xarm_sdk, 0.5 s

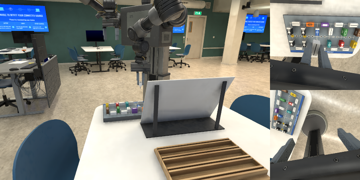R 301 -100 455, 0 0 -100, 0 -100 0, 110. L 345 201 208, -2 -1 -100, 65 -76 -1, 16. Base. Camera 1064 794 479, -71 -63 -32, -66 75 0
right.set_servo_cartesian([300.8, -99.6, 455.1, 180.0, 0.1, -0.1])
right.set_gripper_position(850)
left.set_servo_cartesian([345.0, 200.9, 207.9, -179.7, 1.6, 40.7])
left.set_gripper_position(124)
base.move(0.0, 0.0, 0.0)

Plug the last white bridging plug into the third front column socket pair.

right.set_servo_cartesian([300.6, -99.4, 455.0, 180.0, 0.0, -0.1])
left.set_servo_cartesian([314.6, 146.7, 114.8, -180.2, 0.2, 50.1])
left.set_gripper_position(0)
base.move(0.1, 0.0, 0.0)
